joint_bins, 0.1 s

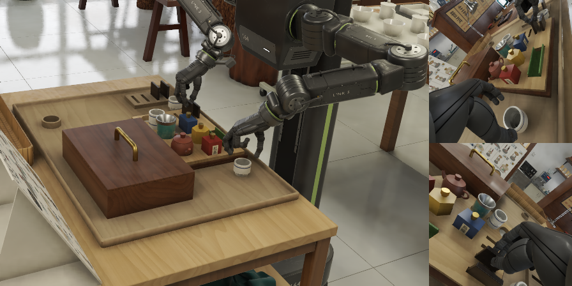R joints 113 -1 -117 121 63 -76 133, 389 71 874, 2 3 -100, 100 -5 2, 3, tips 12 31 105, 20 46 106, 5 47 105, -8 35 49, -18 35 44. L joints 75 99 -87 119 104 -44 -30, 395 378 871, 0 0 -100, -75 66 0, 52, tips 13 -7 104, 20 -71 105, 6 -71 105, -9 -34 55, -18 -33 50. Torso joints 643. Base. Camera 1219 1521 1614, -48 -75 -46, -86 50 9

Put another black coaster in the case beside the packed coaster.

125 128 128 127 126 127 128 0 128 128 128 128 128 128 128 128 128 128 128 128 128 128 128 126 128 125 127 128 132 126 162 128 128 128 128 128 128 128 128 128 128 128 128 128 128 128 128 128 128 128
